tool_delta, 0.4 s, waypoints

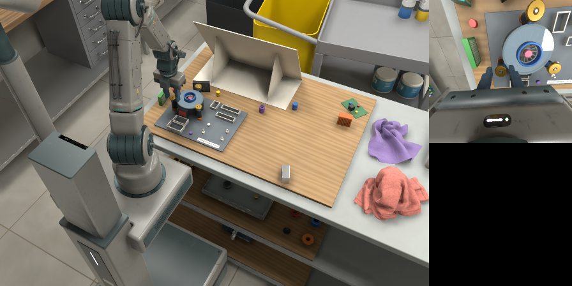R -198 1089 1148, 0 100 1, 89 0 -45, 36. Base. Camera 1180, -3 77 64, 100 3 0

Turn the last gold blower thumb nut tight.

R501500500500499398500 B500500500
